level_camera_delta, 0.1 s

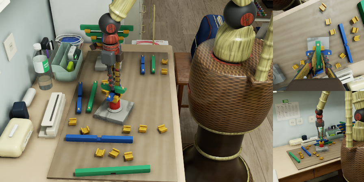R -100 782 1062, 0 100 -1, -37 -1 -93, 17. Camera 955, 0 61 79, 100 0 0

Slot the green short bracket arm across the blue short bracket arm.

R500502500501500501483
